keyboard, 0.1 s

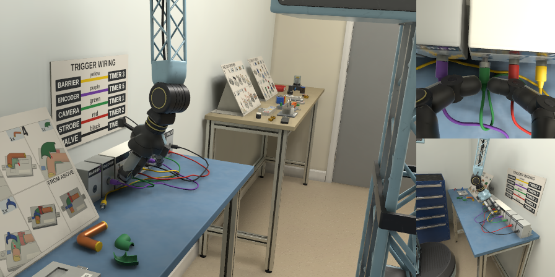R -199 448 1236, -40 89 22, 33 -9 94, 7, tips 0 -18 159, 30 126 155, 0 12 162, -30 126 155. Camera 1350, 2 25 97, 100 -6 0

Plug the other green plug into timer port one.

> d1 s1 z2
